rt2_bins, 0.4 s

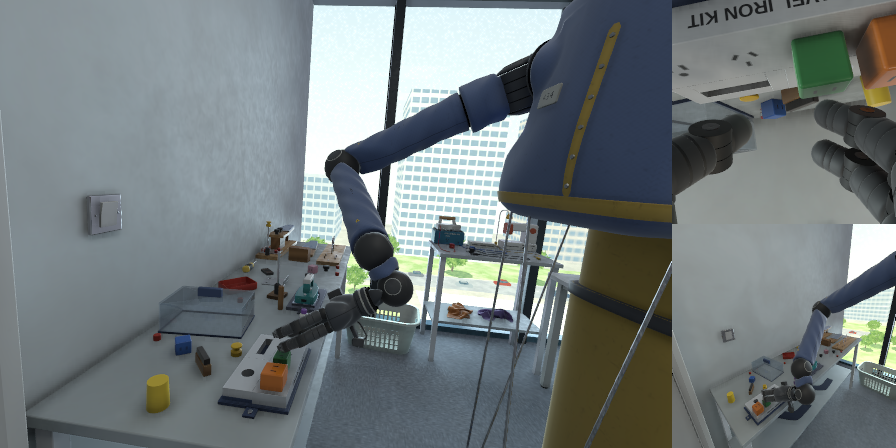R 678 -103 99, 83 -22 -51, 37 90 21, 42, tips 0 -34 177, 15 30 179, -15 31 178. Base. Camera 700 582 464, -16 -98 -15, -99 15 7

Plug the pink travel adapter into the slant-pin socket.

0 127 128 144 128 127 128 183 128 128 128 128 129 128 128 128 128 128 128 128
